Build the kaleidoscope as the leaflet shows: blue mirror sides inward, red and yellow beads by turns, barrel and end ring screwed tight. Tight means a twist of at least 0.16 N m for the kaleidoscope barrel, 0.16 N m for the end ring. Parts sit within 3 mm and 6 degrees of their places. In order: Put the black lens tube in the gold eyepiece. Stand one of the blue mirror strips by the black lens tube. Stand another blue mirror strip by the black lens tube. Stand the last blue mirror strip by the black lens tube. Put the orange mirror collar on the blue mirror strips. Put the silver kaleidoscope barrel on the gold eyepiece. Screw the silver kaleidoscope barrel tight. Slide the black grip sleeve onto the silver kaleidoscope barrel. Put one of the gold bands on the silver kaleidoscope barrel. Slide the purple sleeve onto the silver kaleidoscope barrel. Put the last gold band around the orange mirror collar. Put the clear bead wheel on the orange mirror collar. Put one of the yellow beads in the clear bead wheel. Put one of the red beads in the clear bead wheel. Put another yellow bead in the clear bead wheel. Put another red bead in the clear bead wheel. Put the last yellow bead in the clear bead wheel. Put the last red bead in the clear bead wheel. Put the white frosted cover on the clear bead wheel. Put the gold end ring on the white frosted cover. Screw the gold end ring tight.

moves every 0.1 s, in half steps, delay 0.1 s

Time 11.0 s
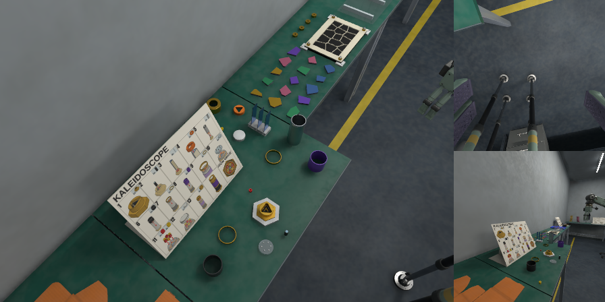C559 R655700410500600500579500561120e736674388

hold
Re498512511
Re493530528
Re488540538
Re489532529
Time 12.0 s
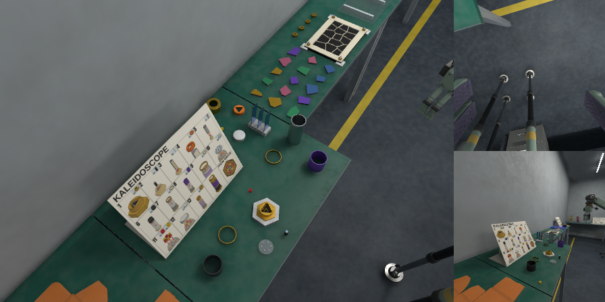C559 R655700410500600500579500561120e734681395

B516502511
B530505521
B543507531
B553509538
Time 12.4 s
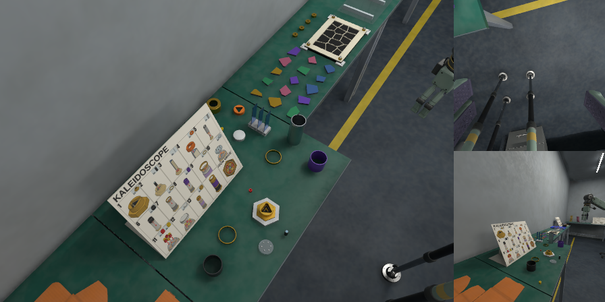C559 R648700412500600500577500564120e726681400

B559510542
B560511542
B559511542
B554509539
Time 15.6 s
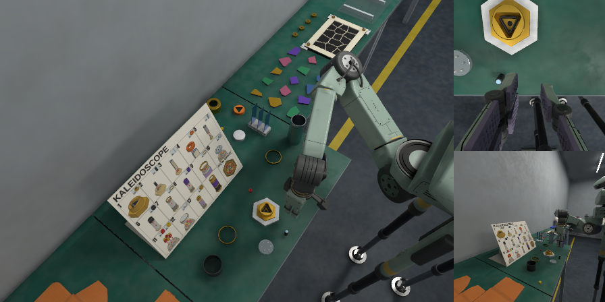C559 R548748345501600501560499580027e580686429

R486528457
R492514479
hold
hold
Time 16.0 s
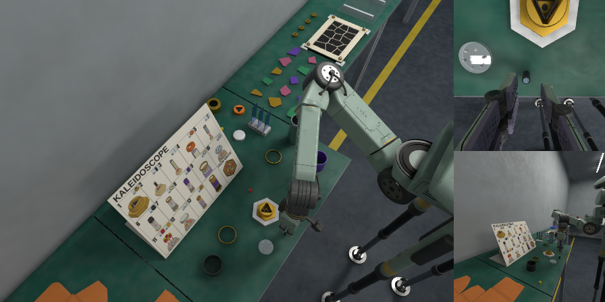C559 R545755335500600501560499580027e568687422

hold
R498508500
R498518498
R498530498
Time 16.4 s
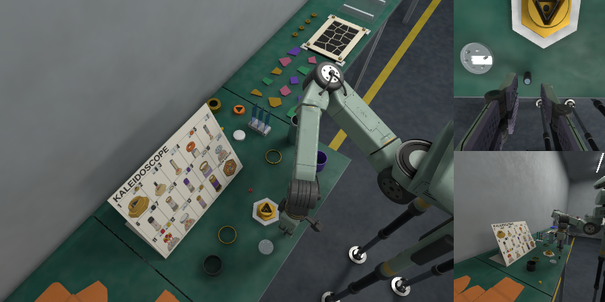C559 R545756335500600500560500580027e568687422

R498534498
R500530498
R500522498
R500512500
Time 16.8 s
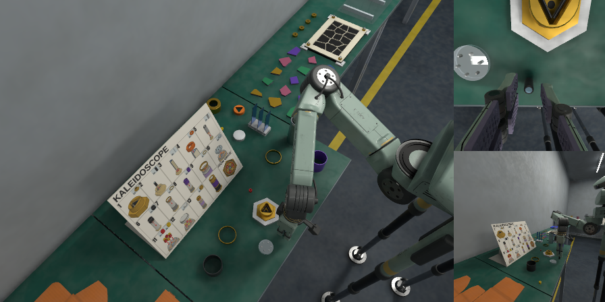C559 R545762334500600500560500580027e567690421

hold
hold
R500500500500500500480
hold
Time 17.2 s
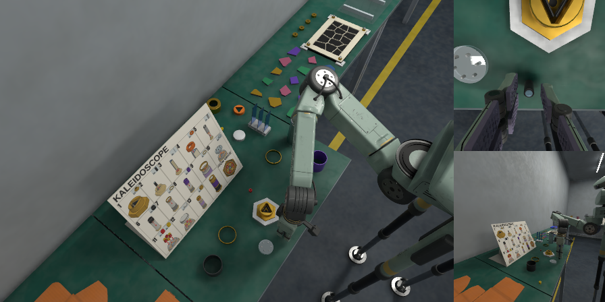C559 R545764334500600500560500580027e566691421

hold
hold
hold
hold
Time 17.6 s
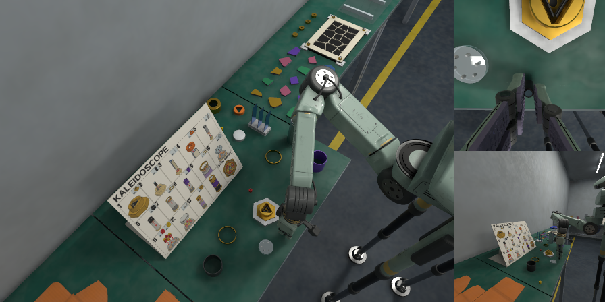C559 R545764334500600500560500580010e566691421

hold
hold
R498486502
R495470508
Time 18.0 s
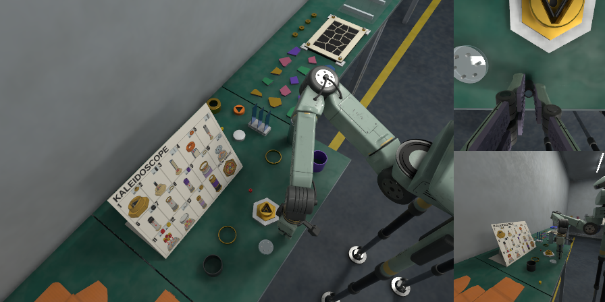C559 R545764334500600500560500580010e567690422

R482452526
R466442545
R451448564
R444458573
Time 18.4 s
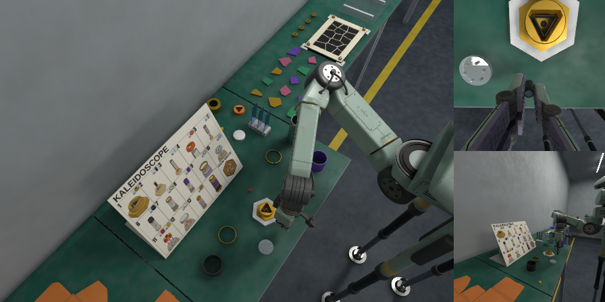C559 R541755339500600500560500580010e572688425

R451480562
R462502545
R478520526
R493524509
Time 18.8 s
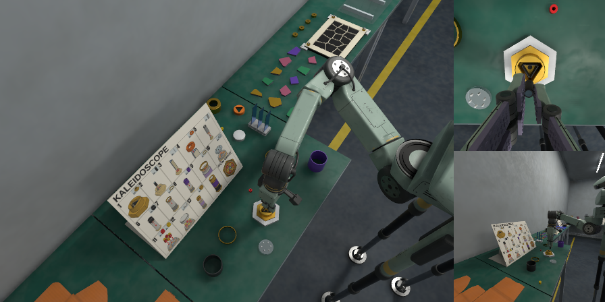C559 R530750352500600499560500580010e578689429

R500516500
hold
R500502498
hold
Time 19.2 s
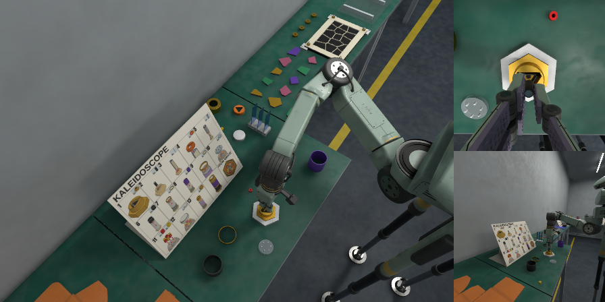C559 R529753353500600500560500580010e578691430

R500500500
hold
R500502500
R498506500
R498510500
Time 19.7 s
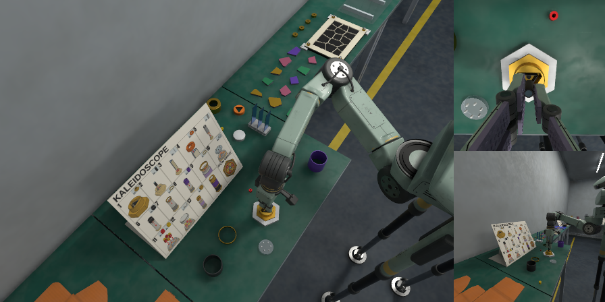C559 R529754353500600500560500580010e578691430

R498510500
R500510498
R500512500
R500512500
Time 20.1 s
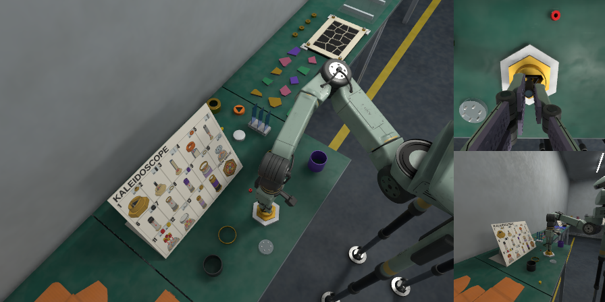C559 R529756353500600500560500580010e577692430

R500510500
R500510500
R500510500
R500510500
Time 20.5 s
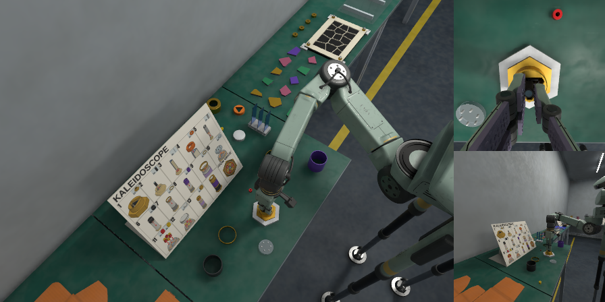C559 R529758353500600500560500580010e577693430

R500510500
R500508500
hold
hold
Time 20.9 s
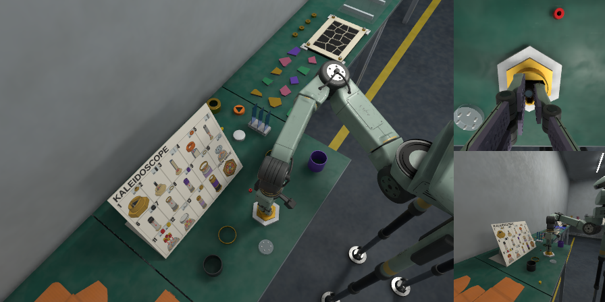C559 R529760353500600500560500580010e577694430

hold
R500500500500500500508
hold
hold
hold
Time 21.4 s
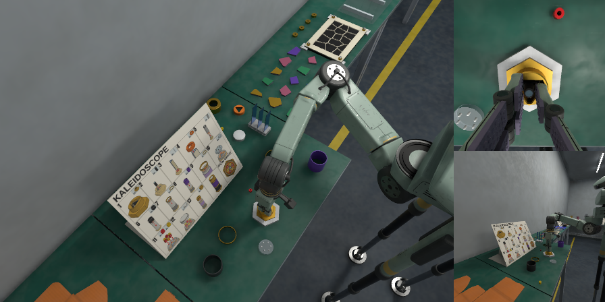C559 R529760353500600500560500580018e577694430

hold
hold
R500486500
R500472504500502500497
R498466520500508500500
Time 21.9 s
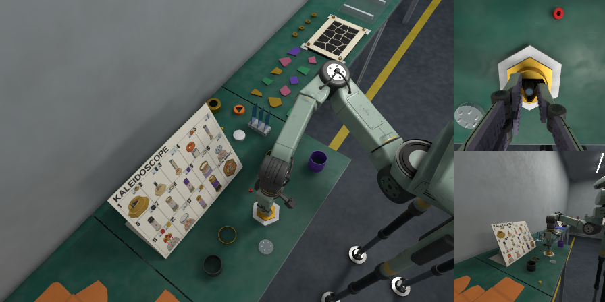C559 R529758353500600500560500580018e577693430

R495468541500514500497
R494466571500526500500
R492464595500540500500
R491464609500550500500
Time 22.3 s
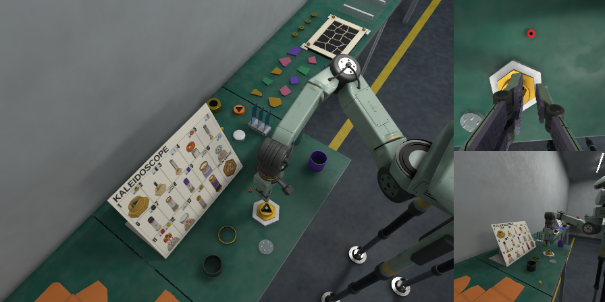C559 R528751365500600500571500570015e584690433

R491464613500558500500
R491464615500564498500
R491466615502568498500
R491466613502568500500
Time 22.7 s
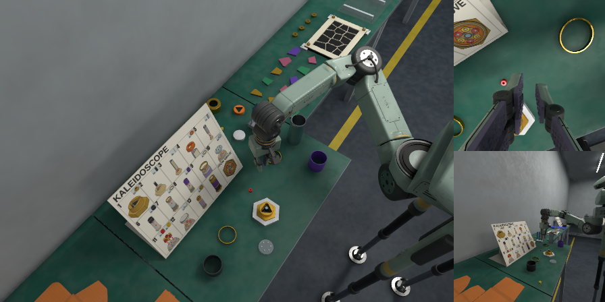C559 R525743389500600499595500533015e600687438

R491466613502570500500
R493468615502568500500
R493470615502566500500
R493472615502562500500
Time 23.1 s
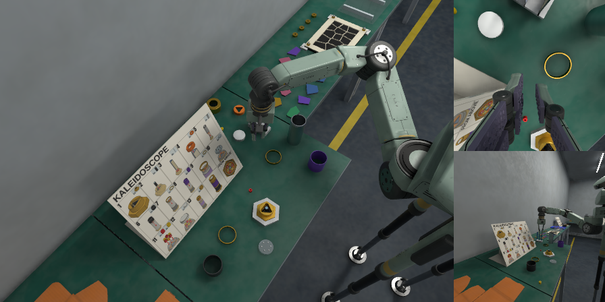C559 R523736413500600500598500482015e609683439

R493474617502556500500
R495484613502546500500
R496494603502536502500
R498504574502522502500
